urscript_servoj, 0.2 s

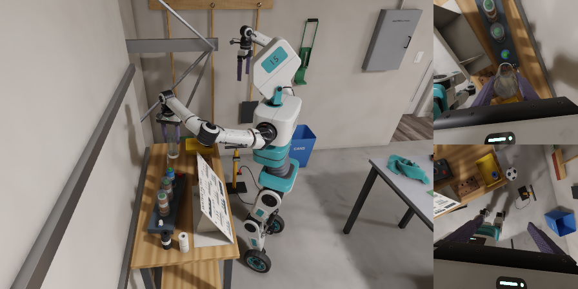R joints 162 30 -117 80 -33 115 -132, 328 -189 541, 0 0 -100, 0 -100 0, 128. L joints 121 50 -105 73 -74 104 126, 510 372 323, 0 0 -100, 97 23 0, 58. Torso joints 392. Base. Camera -220 1298 1105, 36 -74 -57, -89 -45 1
servoj([2.8279, 0.5201, -2.0390, 1.3993, -0.5677, 2.0032, -2.2960]) # right
rq_move(0) # right
servoj([2.1098, 0.8765, -1.8311, 1.2815, -1.2869, 1.8206, 2.1967]) # left
rq_move(139) # left
set_torso([0.392])
set_base([0.000, 0.000, 0.0000])

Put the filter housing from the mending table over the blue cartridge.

servoj([2.8283, 0.5213, -2.0391, 1.3998, -0.5681, 2.0033, -2.2964]) # right
servoj([2.0857, 0.9582, -1.8591, 1.2861, -1.3279, 1.7854, 2.3203]) # left
rq_move(159) # left
set_base([0.000, 0.000, 0.0002])
